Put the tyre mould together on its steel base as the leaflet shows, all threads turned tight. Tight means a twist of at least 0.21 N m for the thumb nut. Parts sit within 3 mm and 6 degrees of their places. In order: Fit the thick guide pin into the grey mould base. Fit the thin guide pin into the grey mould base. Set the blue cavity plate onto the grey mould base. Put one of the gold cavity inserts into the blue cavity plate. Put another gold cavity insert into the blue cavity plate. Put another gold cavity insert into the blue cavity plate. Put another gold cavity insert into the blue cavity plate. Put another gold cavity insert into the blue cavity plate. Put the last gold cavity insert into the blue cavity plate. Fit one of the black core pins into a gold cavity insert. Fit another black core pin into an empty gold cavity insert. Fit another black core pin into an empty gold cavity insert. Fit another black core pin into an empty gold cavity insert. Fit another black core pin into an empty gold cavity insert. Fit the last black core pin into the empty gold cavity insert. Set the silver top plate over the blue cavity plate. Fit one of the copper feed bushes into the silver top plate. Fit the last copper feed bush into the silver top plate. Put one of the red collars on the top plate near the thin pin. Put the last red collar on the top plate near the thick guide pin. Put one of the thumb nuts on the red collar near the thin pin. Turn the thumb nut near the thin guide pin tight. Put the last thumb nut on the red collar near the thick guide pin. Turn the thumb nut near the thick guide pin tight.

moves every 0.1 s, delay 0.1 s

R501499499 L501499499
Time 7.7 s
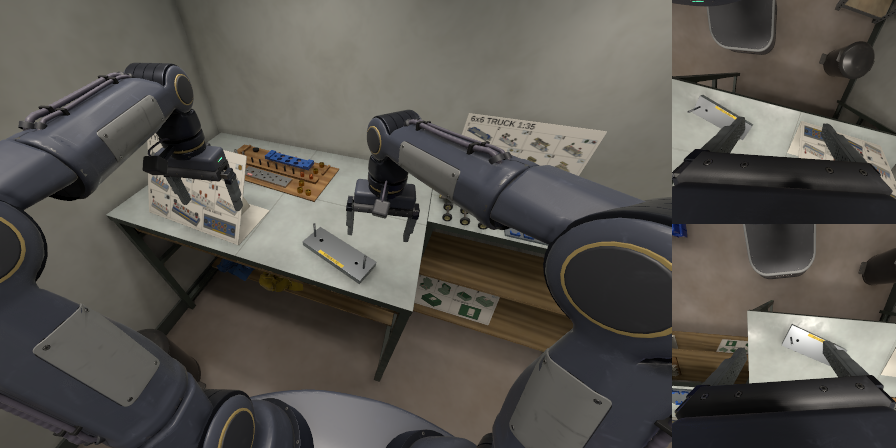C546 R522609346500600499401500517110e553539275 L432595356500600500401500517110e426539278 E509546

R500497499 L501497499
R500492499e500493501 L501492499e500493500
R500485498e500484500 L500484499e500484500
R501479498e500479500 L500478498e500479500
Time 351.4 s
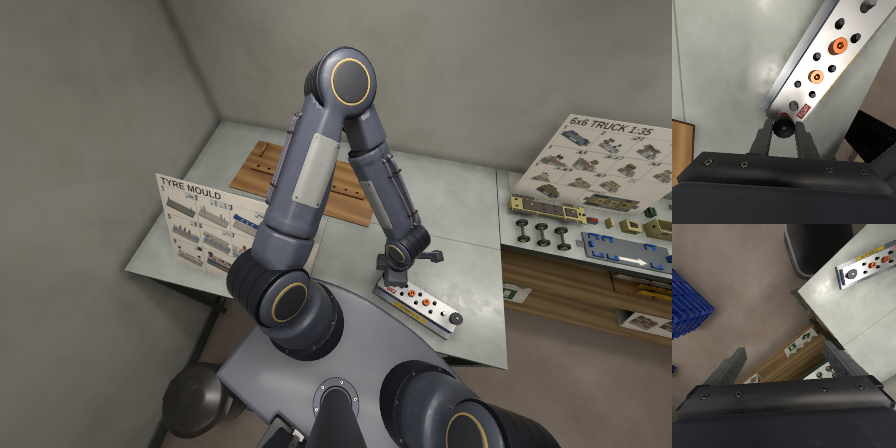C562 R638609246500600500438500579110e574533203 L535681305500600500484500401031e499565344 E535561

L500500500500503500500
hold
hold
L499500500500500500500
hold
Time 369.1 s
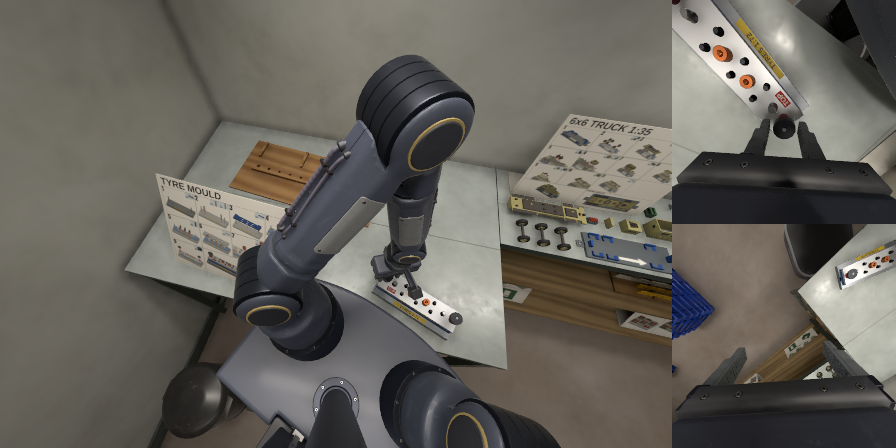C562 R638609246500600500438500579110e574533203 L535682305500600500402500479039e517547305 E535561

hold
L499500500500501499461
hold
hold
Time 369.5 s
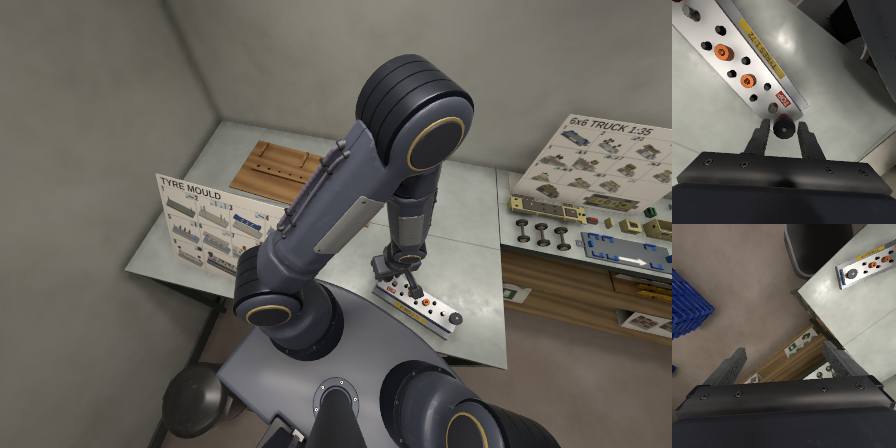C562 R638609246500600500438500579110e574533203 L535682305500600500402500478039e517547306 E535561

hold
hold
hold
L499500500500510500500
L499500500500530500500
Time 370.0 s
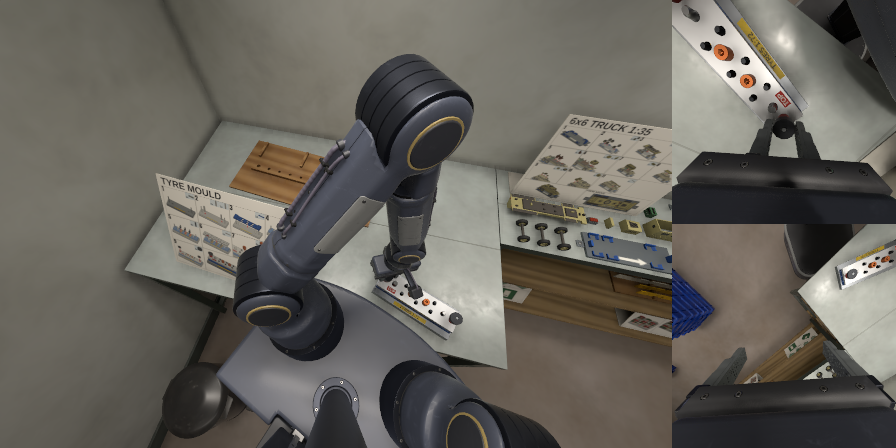C562 R638609247500600500438500579110e574533203 L535682305500600500402500478031e517547306 E535561

L499500500500545500500e494502516
L499500500500550500500
L499500500500551500500
L499500500500551500500
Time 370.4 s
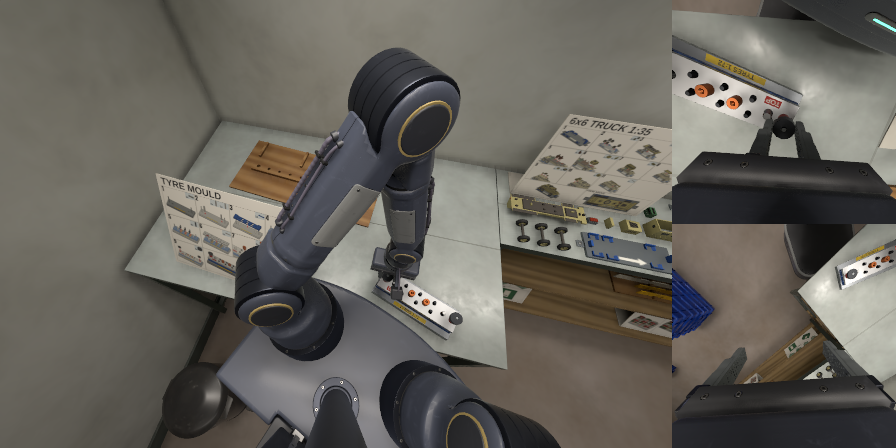C562 R638609247500600500438500579110e574533203 L535682305500600500407500535031e515548311 E535561

L499500500500549500500
L499500500500550500500
L499500500500550500500
L499500500500550500500e491508521
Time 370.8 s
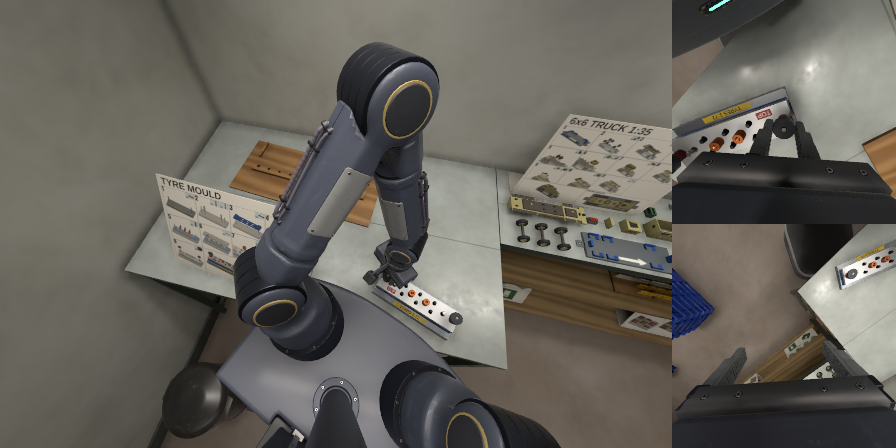C562 R638609246500600500438500579110e574533203 L535682305500600500458500591031e512550319 E535561

L500500500500551500500
L500500500500550499500
L500500500500551499500
L500500500500550500500
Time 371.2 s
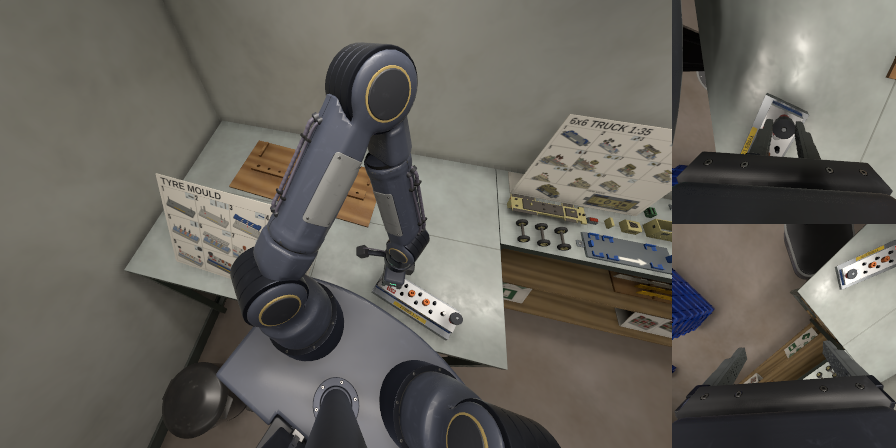C562 R638609246500600500438500579110e574533203 L535682305500600500532500595031e508553327 E535561

L499500500500551500500
L499500499500551500500
L499500499500552500500
L499500499500552500500
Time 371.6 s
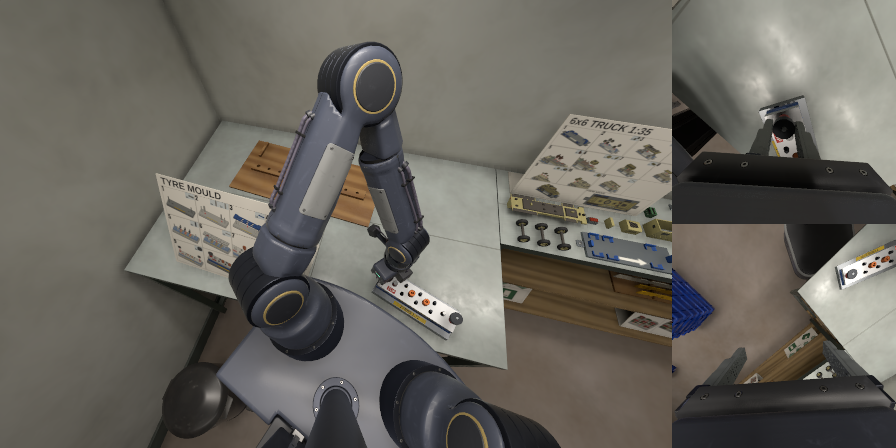C562 R638609246500600500438500579110e574533203 L535682305500600500588500547031e505557333 E535561

L499500499500550500500
L499500499500550500500
L499500499500550500500
L499500499500551500500
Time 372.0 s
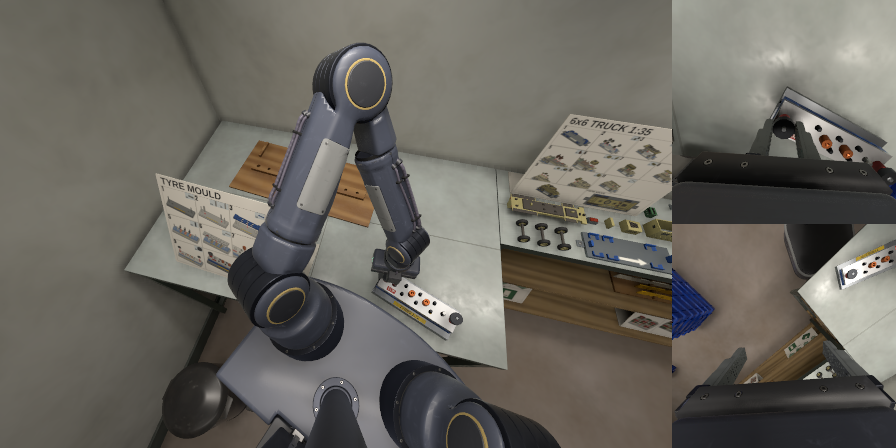C562 R638609246500600500438500579110e574533203 L535682305500600500596500472031e503560337 E535561

L499500499500551500500e494510512
L499500499500552500500
L499500500500542500500
L499500500500521500500
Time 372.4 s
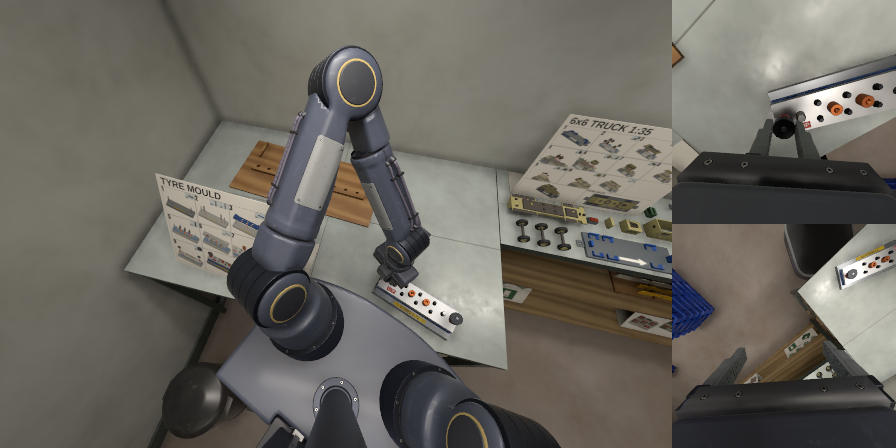C562 R638609246500600500438500579110e574533202 L535682305500600500549500413031e501564342 E535561

hold
hold
L499500500500500500510
L499500500500500500508
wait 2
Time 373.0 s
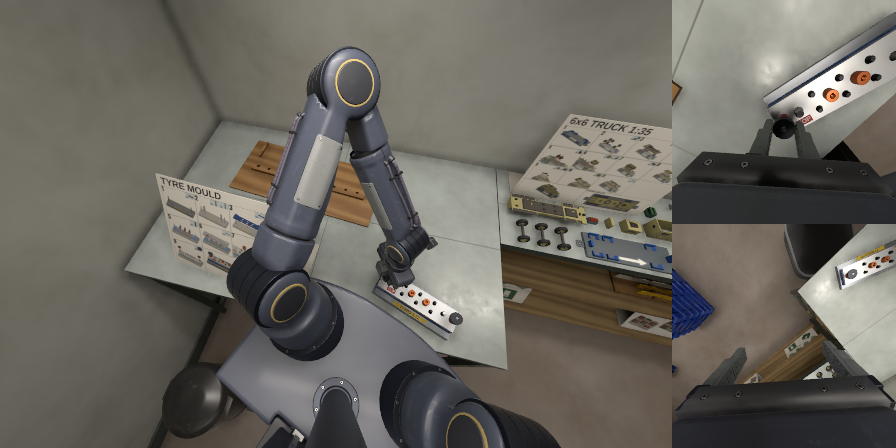C562 R638609246500600500438500579110e574533203 L535682305500600500532500405031e500564343 E535561

hold
hold
L499500499500497500500
L499499499500480500500
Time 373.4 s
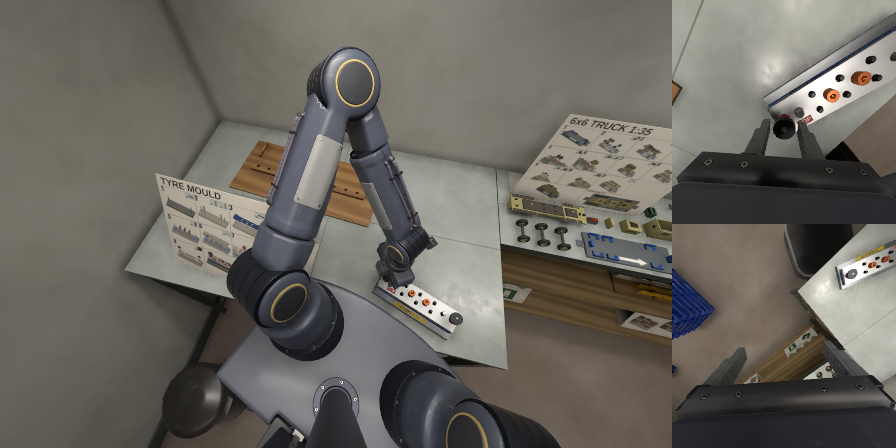C562 R638609246500600500438500579110e574533203 L535682305500600500532500405039e500564343 E535561

L499499499500461500500
L499499499500451500500
L499500500500448500500
L499500500500449500500
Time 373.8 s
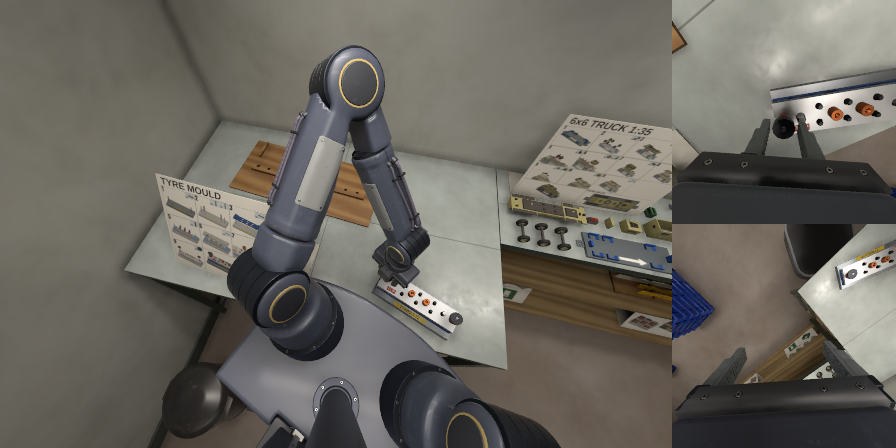C562 R638609246500600500438500579110e574533203 L535682305500600500573500432039e502562340 E535561

L499499500500448500500
L499499500500448500500e504494492
L499500499500448500500
L499500500500448500500
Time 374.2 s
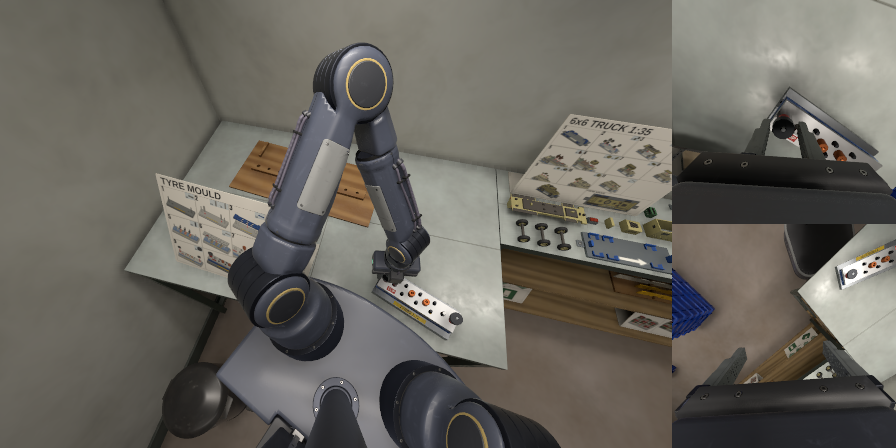C562 R638609246500600500438500579110e574533203 L535682305500600500600500502039e504559336 E535561

L499499500500449500500
L498499500500448500500
L498500499500448500500e506493487
L499500499500449500500
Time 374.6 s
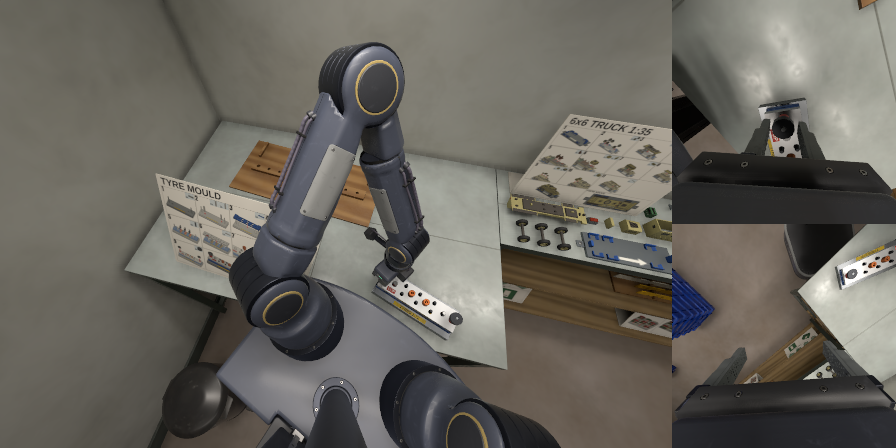C562 R638609246500600500438500579110e574533203 L535682305500600500569500573039e506555331 E535561

L499499500500448500500
L499499500500449500500
L499500500500449500500
L499500499500448500500
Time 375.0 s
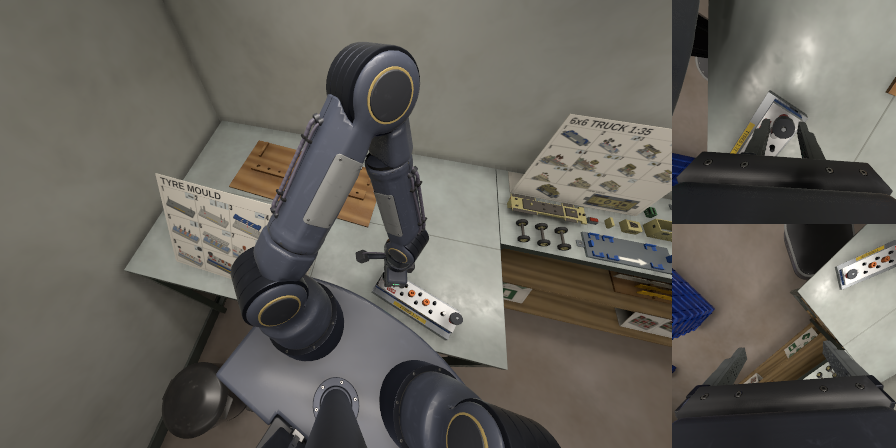C562 R638609246500600500438500579110e574533203 L535682305500600499499501600039e509552324 E535561

L499499499500449500500e508494484
L499499500500448500500
L499500500500448500500
L499500500500449500500
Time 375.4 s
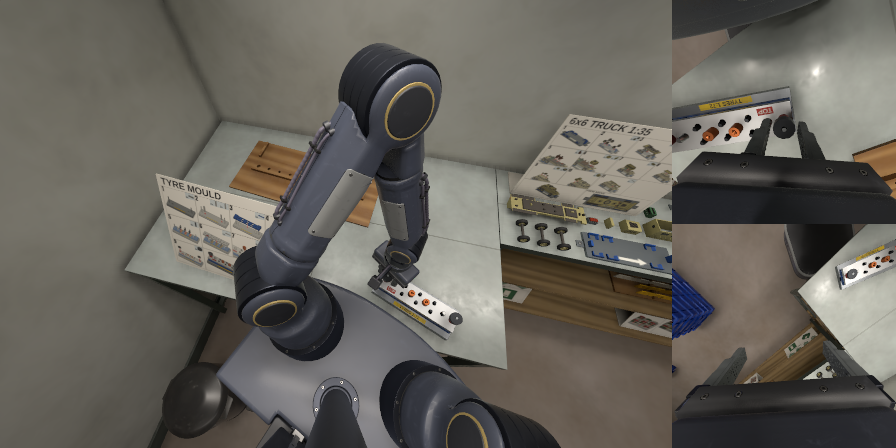C562 R638609246500600500438500579110e574533203 L535683305500600500428501570039e513550316 E535561

L498499500500449500500
L498499499500448500500
L499500499500452500500
L499500500500468500500
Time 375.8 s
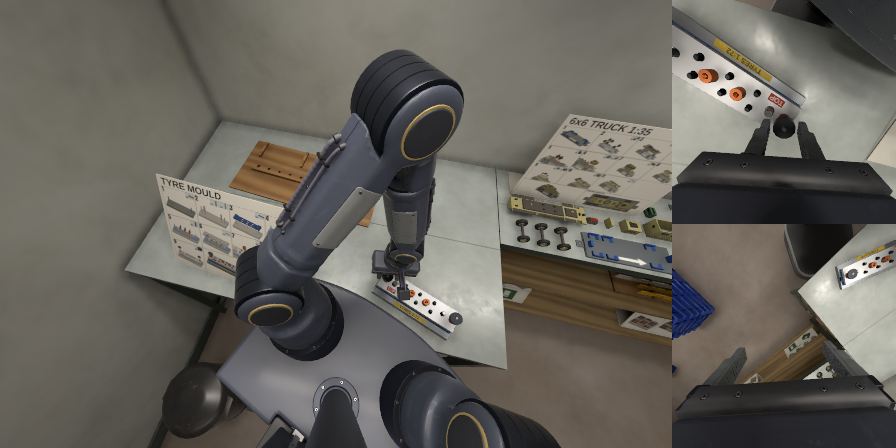C562 R638609246500600500438500579110e574533203 L535683305500600500400500500039e516548308 E535561

L499500500500488500500
hold
hold
L499499500500500500461
